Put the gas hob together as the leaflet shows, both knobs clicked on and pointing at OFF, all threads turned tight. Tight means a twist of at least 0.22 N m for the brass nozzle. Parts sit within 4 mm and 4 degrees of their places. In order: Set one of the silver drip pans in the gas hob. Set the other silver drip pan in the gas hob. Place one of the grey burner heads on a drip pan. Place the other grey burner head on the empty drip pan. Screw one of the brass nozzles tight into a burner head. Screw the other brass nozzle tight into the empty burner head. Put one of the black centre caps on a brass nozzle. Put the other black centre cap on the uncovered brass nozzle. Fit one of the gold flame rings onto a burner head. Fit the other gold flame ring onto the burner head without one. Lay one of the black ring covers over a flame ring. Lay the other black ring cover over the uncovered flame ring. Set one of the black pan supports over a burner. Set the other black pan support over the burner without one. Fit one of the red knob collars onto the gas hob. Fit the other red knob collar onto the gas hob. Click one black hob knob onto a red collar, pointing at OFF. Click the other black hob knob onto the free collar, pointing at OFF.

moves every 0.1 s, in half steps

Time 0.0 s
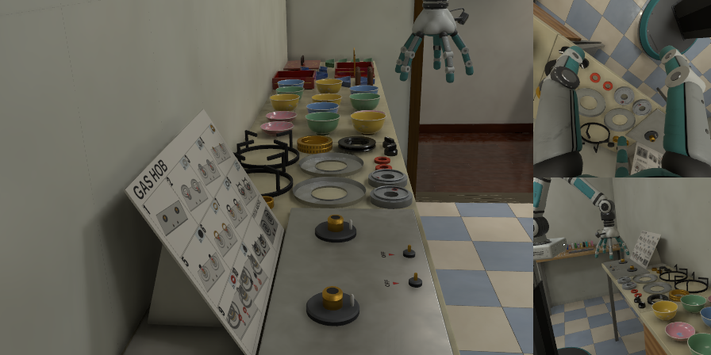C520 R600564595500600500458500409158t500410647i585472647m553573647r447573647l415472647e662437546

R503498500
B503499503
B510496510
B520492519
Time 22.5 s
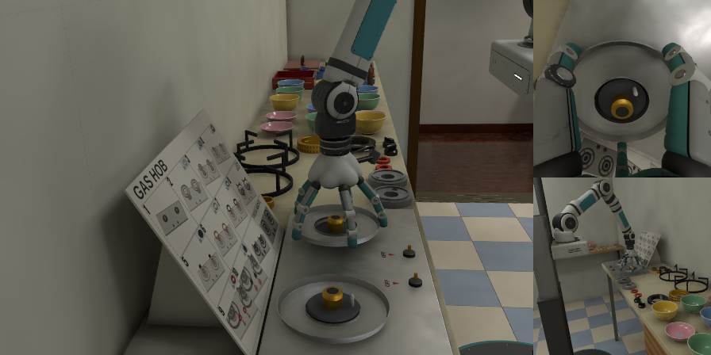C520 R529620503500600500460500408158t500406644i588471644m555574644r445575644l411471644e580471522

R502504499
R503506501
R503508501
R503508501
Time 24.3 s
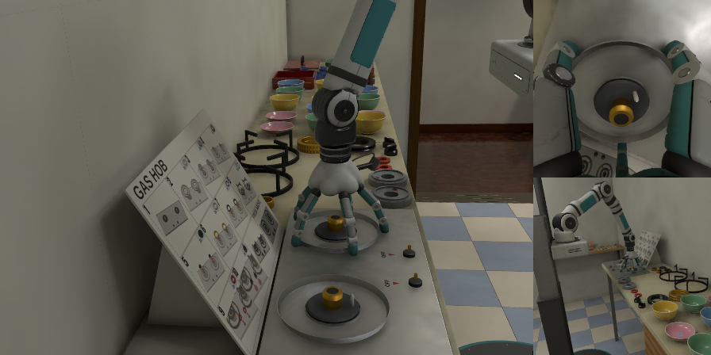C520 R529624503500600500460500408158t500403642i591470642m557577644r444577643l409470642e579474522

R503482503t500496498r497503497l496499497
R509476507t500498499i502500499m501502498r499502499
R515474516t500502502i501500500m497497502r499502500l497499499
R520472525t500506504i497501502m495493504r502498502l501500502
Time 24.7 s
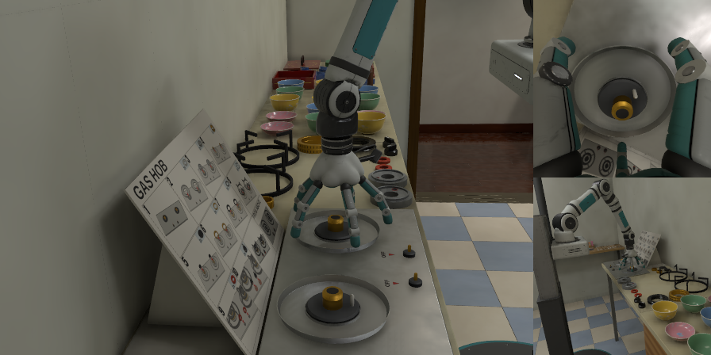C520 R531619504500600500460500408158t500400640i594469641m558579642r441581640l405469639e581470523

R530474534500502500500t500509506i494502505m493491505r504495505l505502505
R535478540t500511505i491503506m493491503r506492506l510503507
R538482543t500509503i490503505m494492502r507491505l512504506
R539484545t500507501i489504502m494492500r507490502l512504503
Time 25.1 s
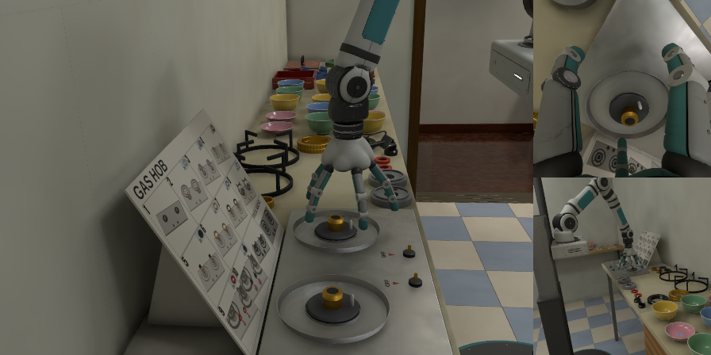C520 R537615513500600500459500409158t500412647i587472646m549568647r446574646l412471645e584463528

R541486546500502500500i489504501m494492500r507491501l512504502
R541488546t500503500i490504500m494492499r506492500l510503500
R540490545502502499500t500504500i490503500m494492500r506492500l509503500
R539490545t500506500i490503500m494491500r506491500l509503500
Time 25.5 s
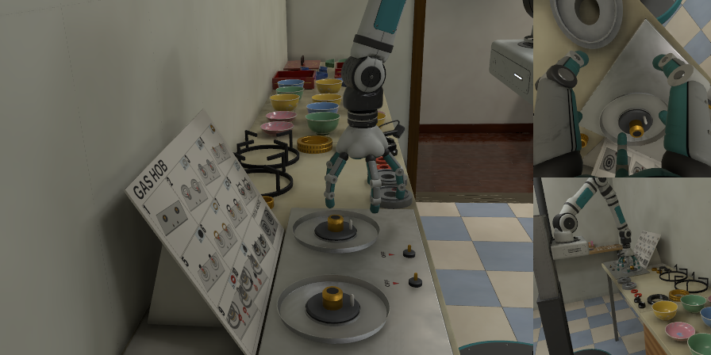C520 R546612523500600500458500409139t500417647i573476647m542558647r455562647l426476647e588457533

R539490547t500508500i490503500m494491500r506491500l510503500
R539490547t500510500i489504500m494491500r507491500l511503500
R541492546500502500500t500510500i489504500m497496500r507491500l511503500
R539492545t500509500i496501500m497497500r503496500l510503500
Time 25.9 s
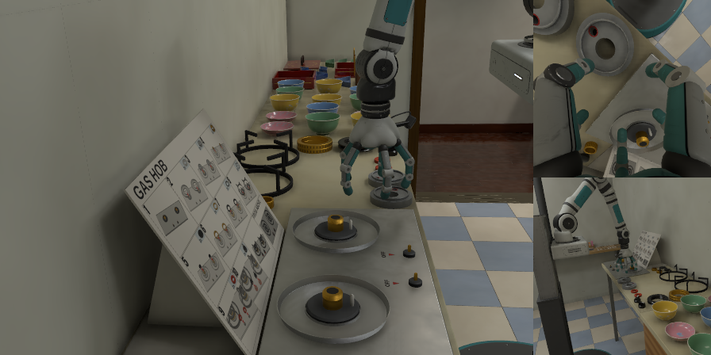C520 R554611533500600500457500410115t500429647i561480647m536549647r463552647l438480647e591453539

R540494545t500509500i496501500r503496500l504502500
R539498545500502500500t500509500i497501500r502497500l504502500
R538502543t500499500i496501500m498497500l503501500
R531506537t500504500i488504499m493490499r507490499l513504499
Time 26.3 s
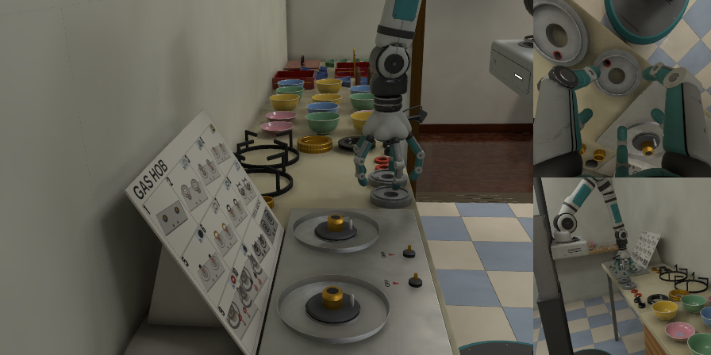C520 R563610542500600500456500410104t500438647i556482647m534547647r465548647l444482647e593451545

R526510529t500500499i499500500m501500500r500499500l501500500
R518514519t500504500m502502500r499501500
R511514513t500503500
R507510506
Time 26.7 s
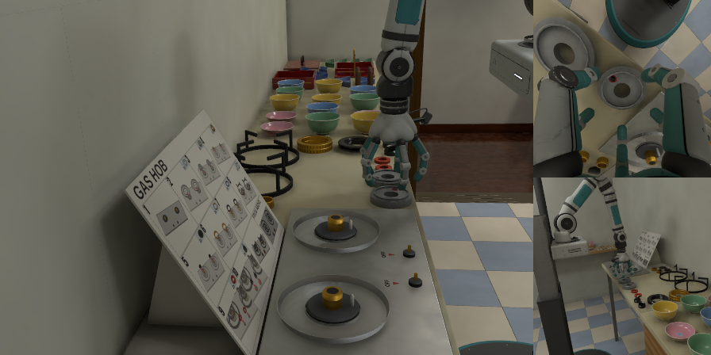C520 R566613547500600500456500410100t500440647i554482647m534546647r466546647l446482647e591452547

R503506503
hold
hold
hold
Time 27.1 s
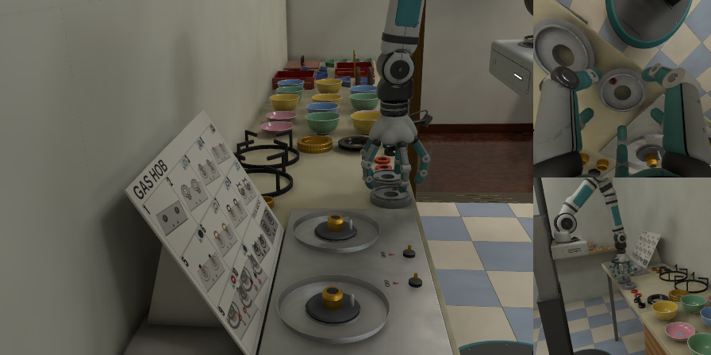C520 R566614547500600500456500410100t500441647i555482647m534547647r466547647l445482647e590453547

R503516501500502500500
R503534501
R503544501500502500500
R503542501t500502500i499501500m499499500r501499500l502501500
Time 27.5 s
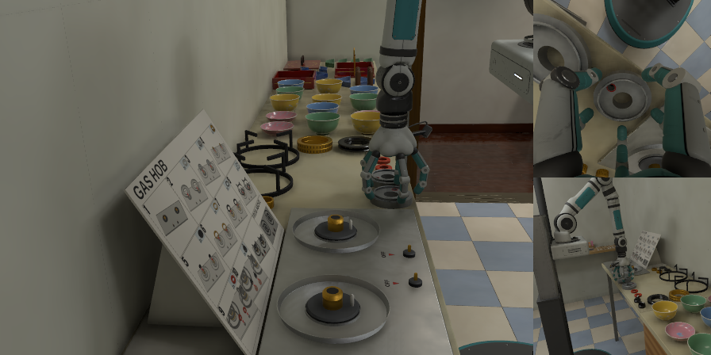C520 R566622547500600500455500411100t500442647i555482647m534547647r466547647l445482647e585458547

R503526501t500505500i495502500m497496500r503496500l505502500
R503510501t500508500i492503500
Rt500505500i495501500m497496500r503496500l505501500
Rt500500499i500500499m499500500r501500500l501500500
Rt500508498i489504498m493490498r508490498l512504498
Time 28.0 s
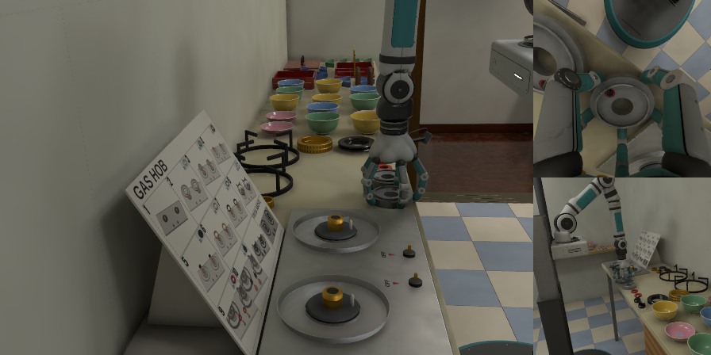C520 R567625547500600500455500411092t500446646i551484646m532544647r468544647l449484647e582462547

Rt500518496i476508494m485480494r515480494l524508494
Rt500525494i467510490m480472490r520472490l533510490
hold
R503496501t500523494l531510490
R502480499
R497462493498502501500
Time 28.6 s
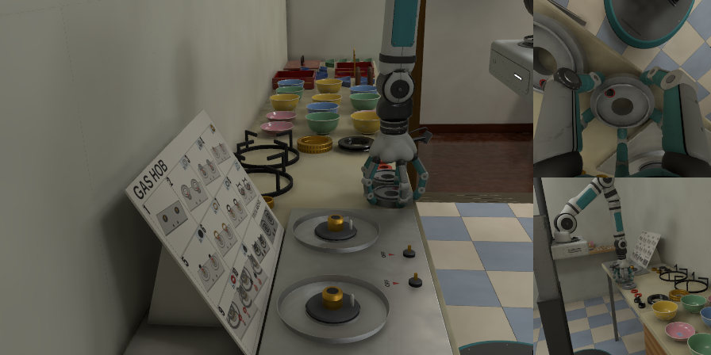C520 R567623547500600500455500411089t500448646i550484646m531542646r469542646l451484646e583460547

R489448470498512501500
R479440446500522500500
R469450424500526500500
R464466411500528500500
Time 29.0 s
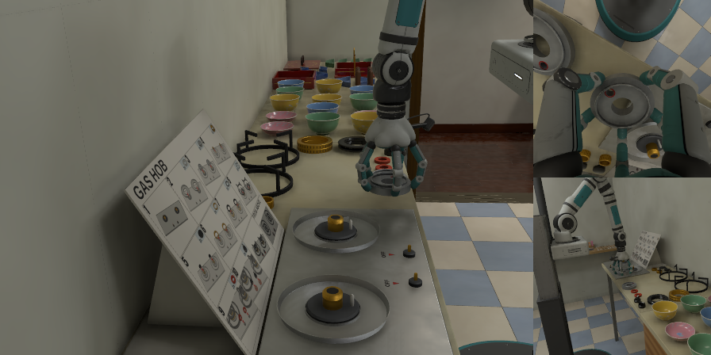C520 R562612535500600500443500418089t500448646i550484646m531542646r469542646l451484646e591452540

R460480406500530500500
R459486404500532500500
R461492403498532501500
R461496403498530501500
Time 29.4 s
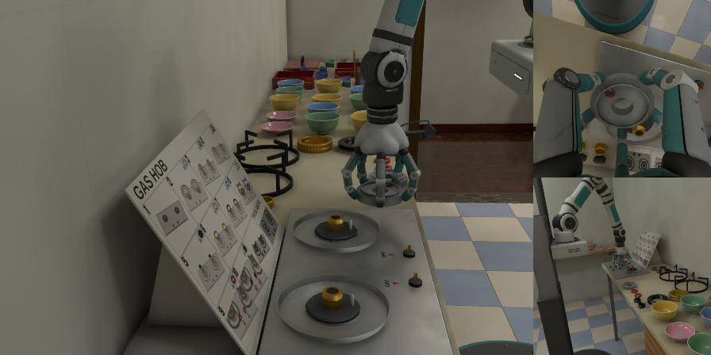C520 R553610514500600501425501434089t500448646i550484646m531542646r469542646l451484646e593454528

R459498404498530501500
R459498404498530501500
R461498403498530501500
R461496403498530501500
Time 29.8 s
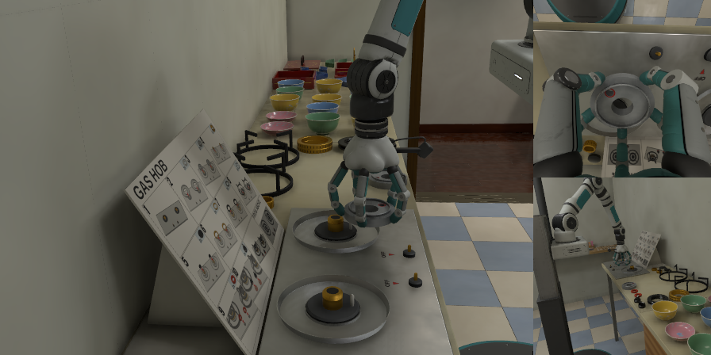C520 R543610492500600501412501453089t500448646i550484646m531542646r469542646l451484646e591460517

R459496404500530500500
R459496404500530500500
R461498403498530501500
R462498405498530501500i468508491m482473491r518474491
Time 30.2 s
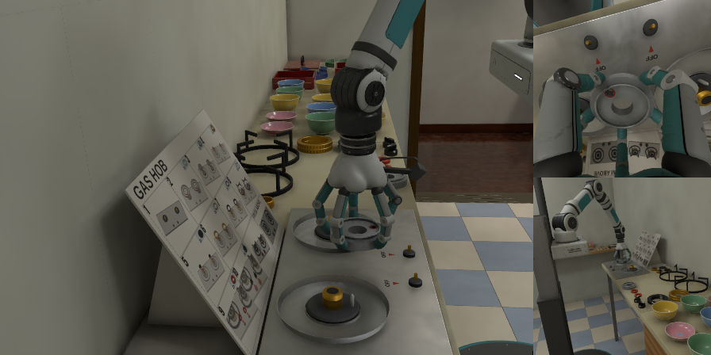C520 R534610469501600501403501475089t500448646i550484646m531542646r469542646l451484646e589470507

R462496405498530501500
R459496404499530503500
R460498406499530503500
R465502413500528500500
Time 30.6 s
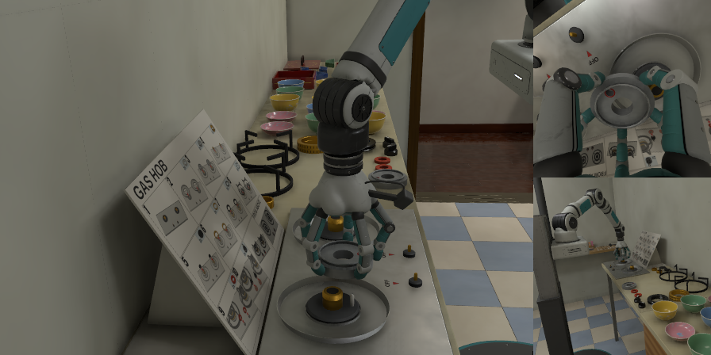C520 R525610448501600501400501499089t500448646i550484646m531542646r470542646l451484646e587483497

R472506432498522501500
R482508453498514501500
R491506478499508503500
R498504494
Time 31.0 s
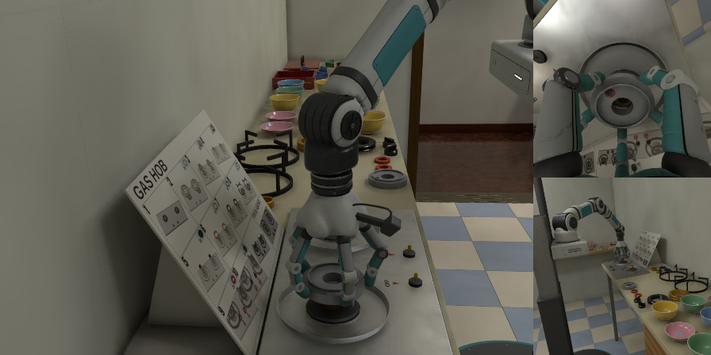C520 R520612436501600501401501511089t500448646i550484646m531542646r470542646l451484646e586495493

hold
hold
hold
R503498501
R503500503500498500500
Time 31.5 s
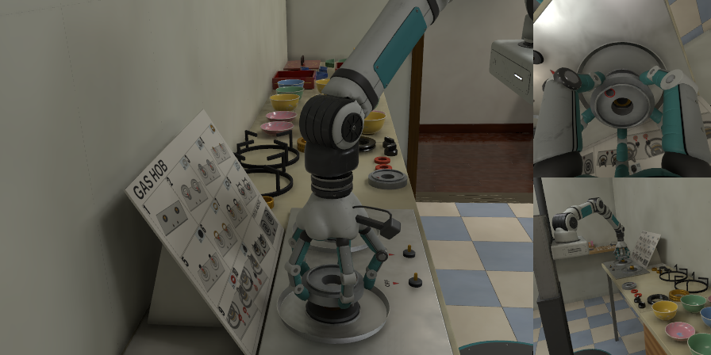C520 R520613436500600501401500511089t500448646i550484646m531542646r470542646l451484646e586495492

R503504503
R503508503
R503510501
R503510501
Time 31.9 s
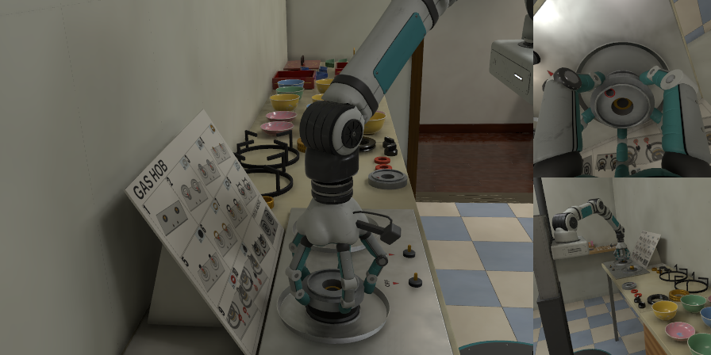C520 R520615436500600501401500510089t500448646i550484646m531542646r470542646l451484646e585497492

R503510501
R503510503
R503510503
R503510501i467507491m482473491
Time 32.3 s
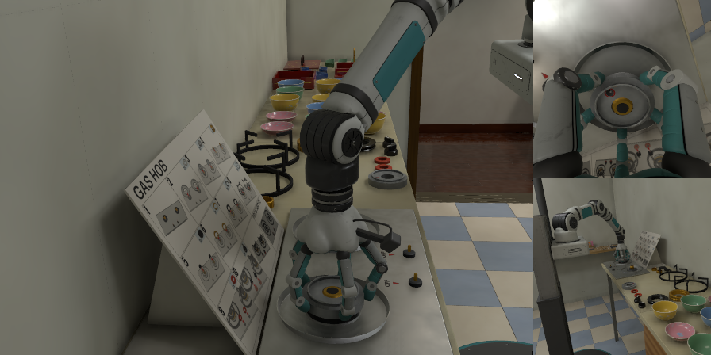C520 R520619436500600501401500510089t500448646i550484646m531542646r470542646l451484646e585499492

R503506501
R503502501
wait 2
Rt500517496i475506494m487479494r514480494l524507494
Rt500506499i491502499m495493499r505493499l508503499
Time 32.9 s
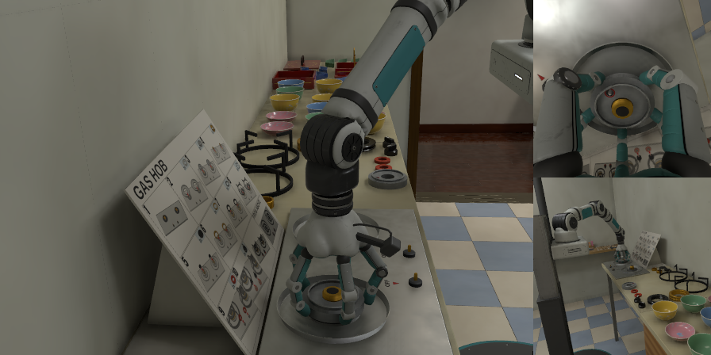C520 R520620436500600500401500510089t500447646i550484646m531542646r470542646l451484646e585500492

Rt500499500i500500501m500500501r500500501l499500500
Ri501500500m500501500r500501500
Rm500501500r500501500
R503496501t500499500i500500499m500500499l499500500
R503480501t500498500i502499500m502502500r498502500l498499500
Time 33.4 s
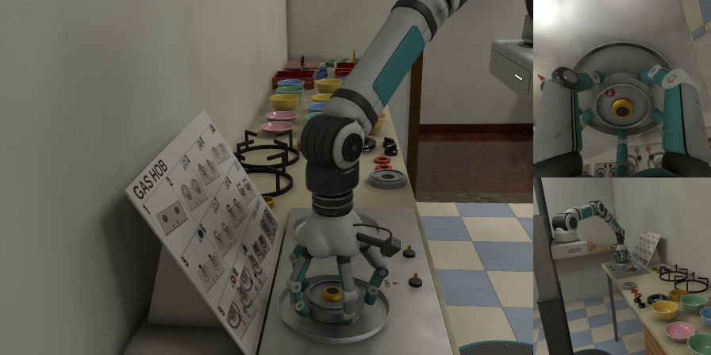C520 R520620436500600501401500510093t500445646i553483646m532544646r468544647l448483647e585500492

R502462506t500493500i506498500m504505500r496505500l493498500
R506456515i506498500m504505500r495506500
R514464531t500496500i504498500m502504500r497504500
R524476557500502500500l498499500
